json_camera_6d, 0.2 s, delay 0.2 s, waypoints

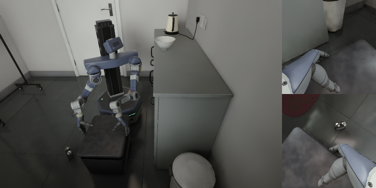R -456 308 1328, 76 63 13, -64 70 31, 96, tips 15 -12 123, 21 108 123, 4 106 125, -12 107 122, -28 104 102. L -175 321 1302, -32 91 25, -94 -34 1, 96, tips 15 12 123, 21 -106 124, 4 -106 125, -13 -107 121, -28 -104 102. Camera 1353, -4 -81 -59
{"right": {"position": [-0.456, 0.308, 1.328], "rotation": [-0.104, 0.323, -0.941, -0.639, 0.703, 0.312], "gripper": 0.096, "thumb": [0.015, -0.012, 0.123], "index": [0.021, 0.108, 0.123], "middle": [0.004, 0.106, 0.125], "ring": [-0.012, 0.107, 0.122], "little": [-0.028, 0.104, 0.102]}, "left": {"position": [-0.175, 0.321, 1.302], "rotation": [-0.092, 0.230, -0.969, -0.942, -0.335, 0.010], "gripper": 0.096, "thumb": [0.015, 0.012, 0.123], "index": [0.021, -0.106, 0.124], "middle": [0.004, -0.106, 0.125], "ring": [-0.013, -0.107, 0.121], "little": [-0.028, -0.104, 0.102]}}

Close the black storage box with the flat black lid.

{"right": {"position": [-0.444, 0.313, 1.332], "rotation": [-0.102, 0.317, -0.943, -0.597, 0.739, 0.313], "gripper": 0.090, "thumb": [0.015, -0.012, 0.123], "index": [0.022, 0.111, 0.121], "middle": [0.005, 0.076, 0.126], "ring": [-0.012, 0.107, 0.122], "little": [-0.028, 0.104, 0.102]}, "left": {"position": [-0.188, 0.325, 1.306], "rotation": [-0.103, 0.228, -0.968, -0.935, -0.354, 0.017], "gripper": 0.089, "thumb": [0.015, 0.013, 0.123], "index": [0.021, -0.091, 0.127], "middle": [0.004, -0.086, 0.127], "ring": [-0.013, -0.105, 0.122], "little": [-0.029, -0.104, 0.102]}}
